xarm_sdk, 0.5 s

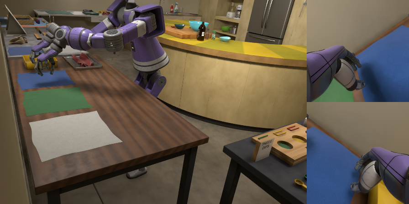R 621 -102 950, 0 0 -100, 100 1 0, 37, tips 15 21 124, 23 73 125, 7 72 125, -10 40 66. L 621 106 952, 0 1 -100, -100 -1 0, 36, tips 15 -21 124, 24 -73 125, 6 -72 125, -10 -40 66. Base. Camera 803 1503 1409, -49 -77 -41, -86 51 8
right.set_servo_cartesian([621.2, -102.4, 950.3, -179.9, 0.2, 90.4])
right.set_gripper_position(326)
right.move_thumb(14.9, 20.7, 124.3)
right.move_index(23.5, 72.5, 125.2)
right.move_middle(6.7, 72.4, 124.9)
right.move_ring(-9.9, 40.1, 65.7)
left.set_servo_cartesian([620.9, 106.1, 952.0, 179.9, 0.3, -89.6])
left.set_gripper_position(320)
left.move_thumb(15.2, -21.2, 124.2)
left.move_index(23.5, -72.8, 125.3)
left.move_middle(6.3, -72.0, 125.2)
left.move_ring(-9.9, -40.1, 65.9)
base.move(0.0, 0.0, 0.0)

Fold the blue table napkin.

right.set_servo_cartesian([622.2, -103.1, 906.0, -180.0, 0.0, 90.3])
right.set_gripper_position(327)
right.move_thumb(14.9, 20.6, 124.1)
right.move_index(23.4, 72.6, 125.2)
right.move_middle(6.7, 72.5, 124.9)
right.move_ring(-9.9, 40.5, 65.2)
left.set_servo_cartesian([621.9, 106.3, 907.2, 180.3, -0.2, -89.5])
left.set_gripper_position(324)
left.move_thumb(14.9, -20.6, 123.8)
left.move_middle(6.2, -72.1, 125.2)
left.move_ring(-9.9, -40.1, 66.0)
